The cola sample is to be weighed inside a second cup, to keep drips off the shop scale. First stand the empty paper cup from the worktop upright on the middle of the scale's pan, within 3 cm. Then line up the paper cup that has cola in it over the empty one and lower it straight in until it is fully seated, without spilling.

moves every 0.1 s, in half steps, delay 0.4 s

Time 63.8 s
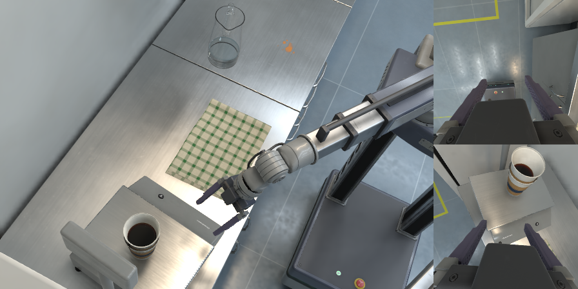C559 R525800371449584482449487585079e579747395 L600810286500600500410500544080e620747302

hold
hold
hold
hold
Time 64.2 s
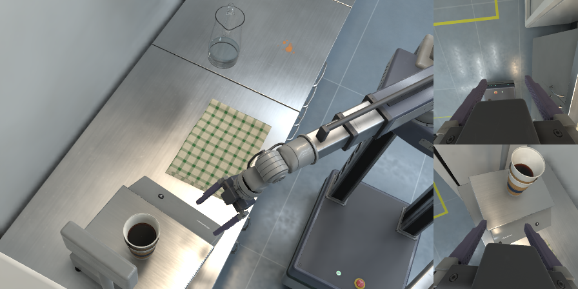C559 R525800371449584482449487585079e579747395 L600810286500600500410500544080e620747302

done
